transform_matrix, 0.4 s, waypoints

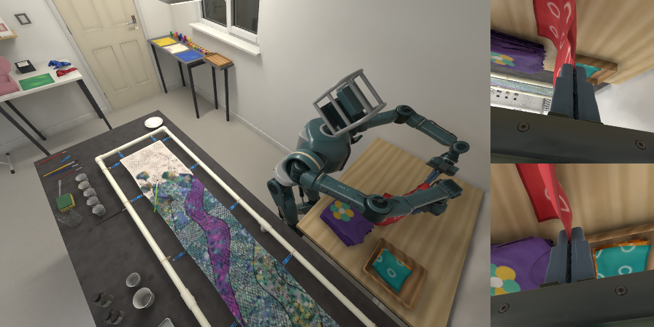R 514 57 1007, 0 8 -100, 100 -2 0, 2. L 516 306 1006, -1 -67 -75, 100 0 0, 2. Base. Camera 248 -818 1830, -44 47 -76, 70 71 3
right matrix: 0.017 1.000 0.001 0.514 0.997 -0.017 0.079 0.057 0.079 0.000 -0.997 1.007; gripper: 0.002
left matrix: 0.000 1.000 -0.006 0.516 0.746 -0.004 -0.666 0.306 -0.666 -0.004 -0.746 1.006; gripper: 0.002
base: 0.000 0.000 0.000

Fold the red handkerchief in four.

right matrix: 0.016 1.000 0.005 0.561 0.997 -0.016 0.079 0.056 0.079 0.004 -0.997 0.969; gripper: 0.000
left matrix: 0.000 1.000 -0.001 0.563 0.747 -0.001 -0.665 0.306 -0.665 -0.001 -0.747 0.969
